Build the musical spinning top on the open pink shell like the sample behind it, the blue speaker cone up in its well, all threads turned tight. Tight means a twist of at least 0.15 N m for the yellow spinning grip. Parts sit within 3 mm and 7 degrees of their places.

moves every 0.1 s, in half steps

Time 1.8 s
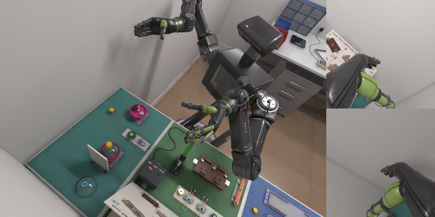C551 R507600425461505408408506540096t515488623i521606624m504606625r487607622l472604602e562599532 L541608329401512496496504600096t515512623i521394624m504394625r487393622l472396602e618660314

R503498501 L503498501
R516482496501498506500
R539460488502496515500
R555444483502494520500
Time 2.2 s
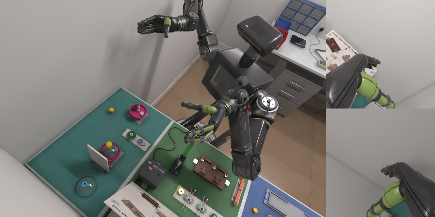C551 R512594423462502408407500538096t515488623i521606624m504606625r487607622l472604602e564598531 L541608329401512496496504600096t515512623i521394624m504394625r487393622l472396602e618660314

R561444482503494521500
R564446483504494523500
R562450484504494523500
R565450485504494523500
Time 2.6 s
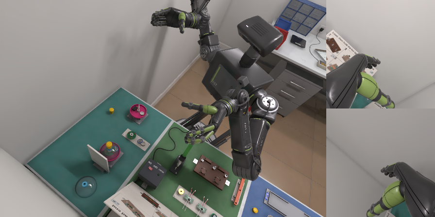C551 R524584420465499406407485534096t515488623i521606624m504606625r487607622l472604602e569593530 L542608329401512496496504600096t515512623i521394624m504394625r487393622l472396602e618660314

R567454486504494523500
R570458486504494523500
R571460488505494525500
R571464488506494524500
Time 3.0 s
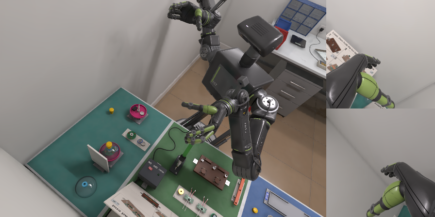C551 R541574417470496405411466529096t515488623i521606624m504606625r487607622l472604602e576589530 L542608329401512496496504600096t515512623i521394624m504394625r487393622l472396602e618660314

R574468489506496524500
R555476492503498519500
hold
hold
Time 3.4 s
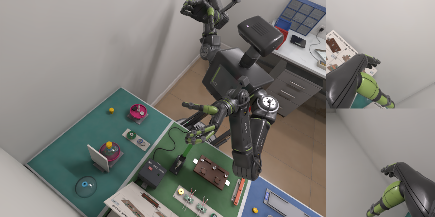C551 R550570416472495404415456527096t515488623i521606624m504606625r487607622l472604602e582586529 L542608329401511496496503600096t515512623i521394624m504394625r487393622l472396602e618660314

R498500501
hold
L500480500
L502450499
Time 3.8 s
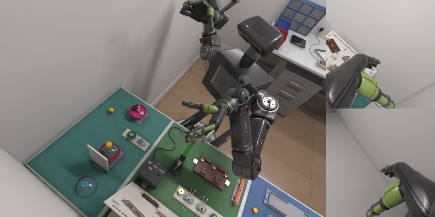C551 R550571416472495404414456527096t515488623i521606624m504606625r487607622l472604602e582587529 L542606329401512496496504600096t515512623i521394624m504394625r487393622l472396602e617659314

R500498500 L502426499
L500414500e473438508
L500416500e477436508
L500422500e481442511
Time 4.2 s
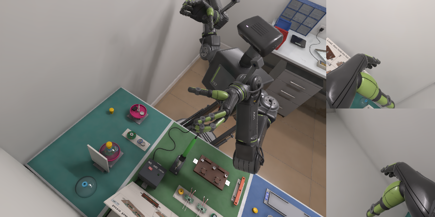C551 R550571416472495404414456527096t515488623i521606624m504606625r487607622l472604602e582587529 L541588329401512496497504600096t515512623i521394624m504394625r487393622l472396602e611647316

L502446499e489458509
L503476501
hold
hold
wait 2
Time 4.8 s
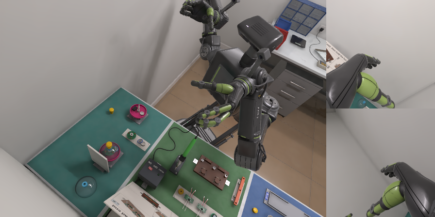C551 R550571416472495404414456527096t515488623i521606624m504606625r487607622l472604602e581586529 L542583329401512496497504600096t515512623i521394624m504394625r487393622l472396602e610641317

Lm500502500
Li498500500m500519499r500511501l500502501
Li496500500m500544485r500542494l502524507
Li495500500m502555462r502563467l506554496
Lm502541456r503551448l507561468
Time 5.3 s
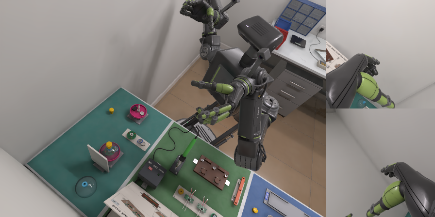C551 R550571416472495404414456527096t515488623i521606624m504606625r487607622l472604602e582586529 L542583329401512496497504600080t515512623i517394624m504439609r488437613l474423609e610641317

Li498500500m502517469l505539455
Ll501510465
Lm500501494l500499484
Lm500500496r500499495l500499494
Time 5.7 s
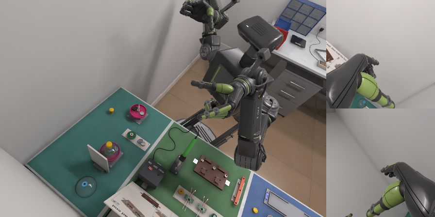C551 R550571416472495404414456527096t515488623i521606624m504606625r487607622l472604602e581586529 L542583329401512496497504600072t515512623i516395624m506456578r490461571l478461564e610641317

B504497497
B513488488
B525477477
B533468469
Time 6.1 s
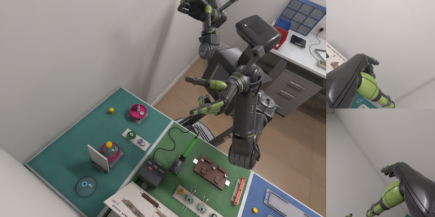C551 R545570420469495405416455530096t515488623i521606624m504606625r487607622l472604602e578586533 L534582333401511500500503600072t515512623i515394624m506456575r490460566l479461560e598641320

B535466467
B533468470
B524477478
B512489489
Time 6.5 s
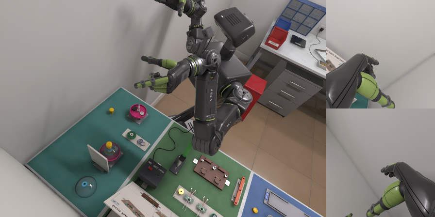C551 R520571435461495408418457538096t515488623i521606624m504606625r487607622l472604602e568586543 L501583350401513508509504600072t515512623i515394624m506456575r490460566l479461560e570641329

hold
hold
hold
L489502504500500500500
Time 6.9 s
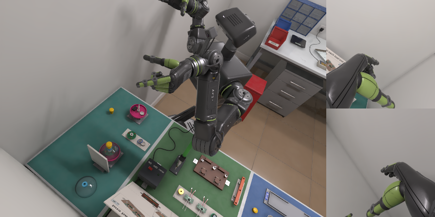C551 R524570434460495408419455538096t515488623i521606624m504606625r487607622l472604602e568586543 L505582348401511509509504600072t515512623i515394624m506456575r490460566l479461560e569641329

hold
hold
L503498501
hold
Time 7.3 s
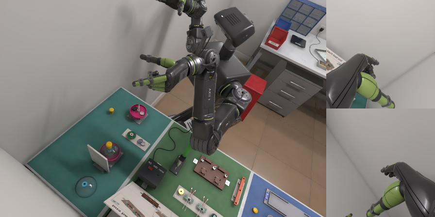C551 R522571435460495408418456538096t515488623i521606624m504606625r487607622l472604602e568586543 L503583349401511509509504600072t515512623i515394624m506456575r490460566l479461560e569642329

hold
hold
Le517486486
Le537466472
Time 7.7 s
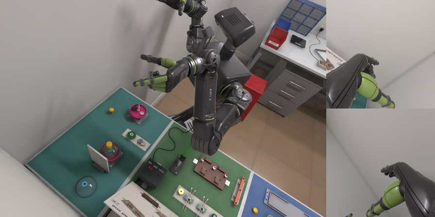C551 R522571435460495408419456538096t515488623i521606624m504606625r487607622l472604602e568586543 L503583349401511509509504600072t515512623i515394624m506456575r490460566l479461560e570640328

Le548460467
Le552456469
L503500501e552456474
L500500500502502499500e551450481
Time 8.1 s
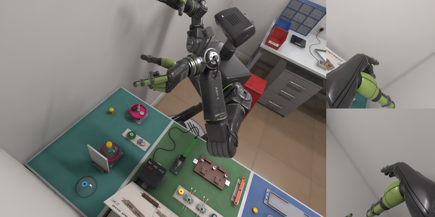C551 R522571435460495408419456538096t515488623i521606624m504606625r487607622l472604602e568586543 L503583349401511508508504600072t515512623i515394624m506456575r490460566l479461560e581631322

Le549452485
Le547452490
L503500501e543456495
Le544456496
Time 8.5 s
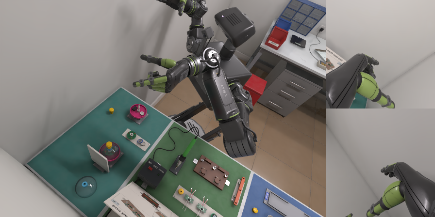C551 R522571435460495408419456538096t515488623i521606624m504606625r487607622l472604602e568586543 L503583349401511508509504600072t515512623i515394624m506456575r490460566l479461560e591621319

Le544454501
Le541454505
L500498500502500499500e532464505
Le518480504
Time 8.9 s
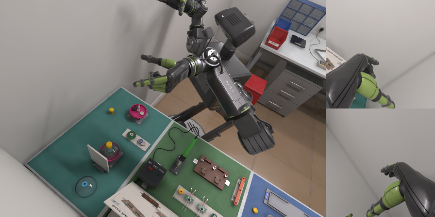C551 R523570435460495408419456538096t515488623i521606624m504606625r487607622l472604602e568586543 L503583349401511508509504600072t515512623i515394624m506456575r490460566l479461560e600612320

hold
L500500500
hold
hold
L505518504495502491500t500489501i500511501
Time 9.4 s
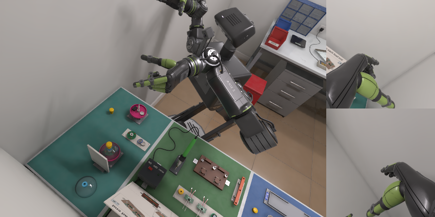C551 R522571435460495408419456538096t515488623i521606624m504606625r487607622l472604602e568587543 L503583349401511508509503600072t515512623i515394624m506456575r490460566l479461560e600611320

L509542509493506483500
L515564510491508475500t500487501i500513500
L517576511488508470500t500490497i500513489e517510490
L516582512487508468500t500488490i500514484e516508491
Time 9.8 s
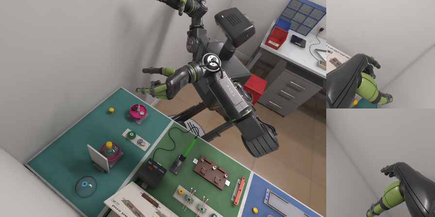C551 R522571435460495408419456538096t515488623i521606624m504606625r487607622l472604602e568587543 L506596351405529512515508599048t515497624i515412623m506456575r490460566l479461560e603614318

L514582513486508467500t501487483i501511485e511510491
L511586512486510467500i501508492e506512494
L510586510486510467500t500492491i500503497
L510584510486508467500t500497497i500503499
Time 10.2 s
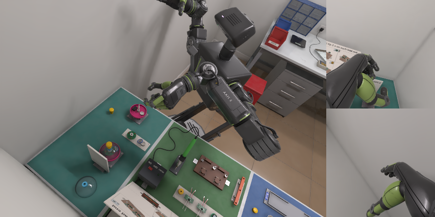C551 R522571435460495408419456538096t515488623i521606624m504606625r487607622l472604602e568586543 L509616354416552513524513596028t516484608i516425608m506456575r490460566l479461560e605616317

L509586511486508467500t500497499
L506586510487510468500i500502500m500500499l500500499e493508499
L505584509487510468500t500494499i501506499m500500497r500500497l500500498
L507584508486508467500t500499500i500502500m500500499r500500499l500500499
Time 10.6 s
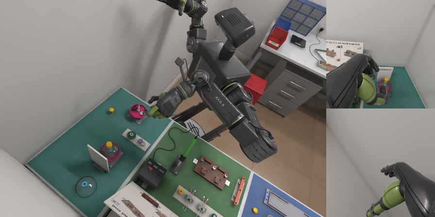C551 R522571435460495408419456538096t515488623i521606624m504606625r487607622l472604602e568587543 L511633355430570513532515593024t516481607i517427607m506456574r490460566l478461560e603618317

L505588509486508467500i500499500m500501501r500500501
L502588508487510468500l501500501e475508505
L501588506486510467500m500500501r500500501e472506507
L503588505486508467500e466508509
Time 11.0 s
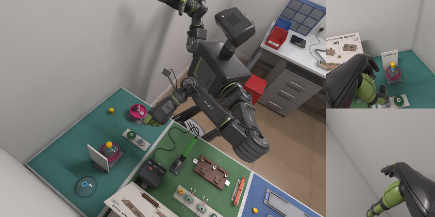C551 R522570435460495408419456538096t515488623i521606624m504606625r487607622l472604602e568586543 L513656357453588508543515589023t516480607i517427607m506457574r490460566l479461559e597620317

L501588506487508468500e462514510
L500588504487508468500e460516511
L497588504487508468500e456514515
L498590505487508468500
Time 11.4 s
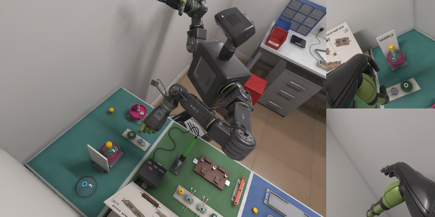C551 R522571435460495408419456538096t515488623i521606624m504606625r487607622l472604602e568586543 L513673357473596502551512585023t516480607i517427607m506456575r490460566l479461560e588624320

L498590505486510467500
L497588504487510468500
L497586504488508470500e452524524
L499576503489506476500e458520523
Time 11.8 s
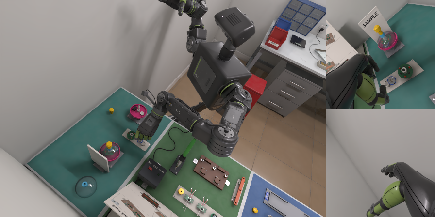C551 R522571435460495408419456538096t515488623i521606624m504606625r487607622l472604602e568586543 L514693358498600494559506581023t516480607i517427607m506456575r490460566l479461560e577629325

L500556500494504485500
L500528500496502493500
hold
hold
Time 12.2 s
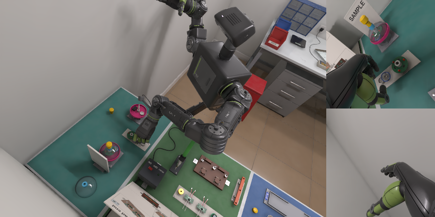C551 R522571435460495408419456538096t515488623i521606624m504606625r487607622l472604602e568586543 L514703358508599489561504579023t516480607i517427607m506456575r490460566l479461560e573632327

L502498499
L500500500
L494506494499500498500
L490512490496500497500
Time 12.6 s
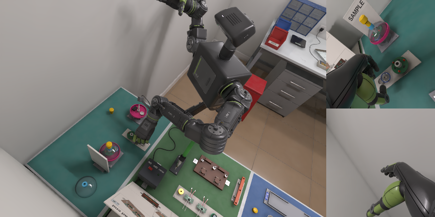C551 R522571435460495408419456538096t515488623i521606624m504606625r487607622l472604602e568586543 L513704357509599488561504579023t516480607i517427607m506456575r490460566l479461560e573632327

L492514490
L497514495
L500514500
L501514502
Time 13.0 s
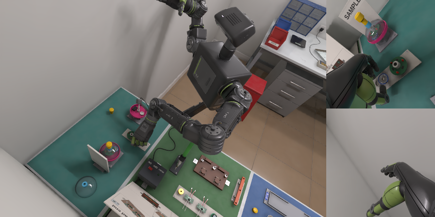C551 R522571435460495408419456538096t515488623i521606624m504606625r487607622l472604602e568586543 L512708356509599488561504579023t516480607i517427607m506456575r490460566l479461560e572634327

L502510499
L502506499
hold
L501500502
Lt501495500i501505501
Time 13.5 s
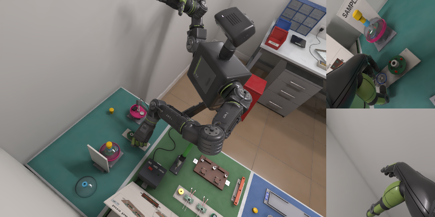C551 R522571435460495408419456538096t515488623i521606624m504606625r487607622l472604602e568586543 L512709356509599488561504579023t516480607i517427607m506456575r490460566l479461560e572635327

hold
Li500505500
Lt500497500i500505500
Li500505500
